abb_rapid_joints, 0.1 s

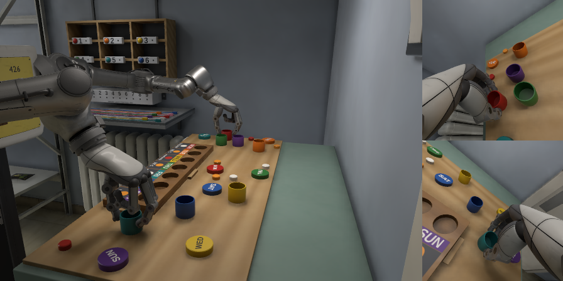R joints 68 60 -60 107 -125 74 -119, 631 -175 902, 0 -1 -100, 100 5 0, 38, tips 14 21 134, 26 77 136, 6 74 136, -11 43 71. L joints 27 78 -28 112 49 -71 59, 627 498 902, 0 0 -100, -95 -32 0, 38, tips 14 -22 134, 26 -76 135, 7 -75 136, -11 -44 71. Torso joints 642. Base. Camera 948 -630 1208, -31 91 -28, 95 32 0
T_ROB_R: MoveAbsJ [68.0,60.3,-59.7,107.4,-124.6,74.2,-119.5], vmax, fine, tool0;
T_ROB_R: g_MoveTo 37.6;
T_ROB_R: Set_thumb [13.7,21.4,134.5];
T_ROB_R: Set_index [25.8,76.6,135.7];
T_ROB_R: Set_middle [6.3,73.9,136.1];
T_ROB_R: Set_ring [-10.9,43.4,71.4];
T_ROB_L: MoveAbsJ [27.0,77.5,-28.0,112.5,49.2,-70.7,59.0], vmax, fine, tool0;
T_ROB_L: g_MoveTo 37.7;
T_ROB_L: Set_thumb [13.8,-21.8,134.1];
T_ROB_L: Set_index [25.9,-76.4,135.5];
T_ROB_L: Set_middle [6.7,-75.0,135.5];
T_ROB_L: Set_ring [-10.7,-43.6,71.1];
Set_torso [642.4];
Set_base [0.0,0.0,0.0];

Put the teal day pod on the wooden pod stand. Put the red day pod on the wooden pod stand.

T_ROB_R: MoveAbsJ [68.1,60.2,-59.6,107.4,-124.6,74.3,-119.5], vmax, fine, tool0;
T_ROB_R: g_MoveTo 20.7;
T_ROB_R: Set_thumb [14.8,32.7,132.5];
T_ROB_R: Set_index [24.9,72.2,134.8];
T_ROB_R: Set_middle [6.3,74.0,134.9];
T_ROB_R: Set_ring [-10.9,43.4,68.9];
T_ROB_L: MoveAbsJ [27.1,77.6,-28.0,112.5,49.3,-70.8,59.0], vmax, fine, tool0;
T_ROB_L: g_MoveTo 21.7;
T_ROB_L: Set_thumb [14.4,-30.0,133.1];
T_ROB_L: Set_index [24.9,-72.8,134.5];
T_ROB_L: Set_middle [6.8,-73.7,134.5];
T_ROB_L: Set_ring [-10.7,-43.6,69.1];
Set_base [0.1,0.2,0.0];
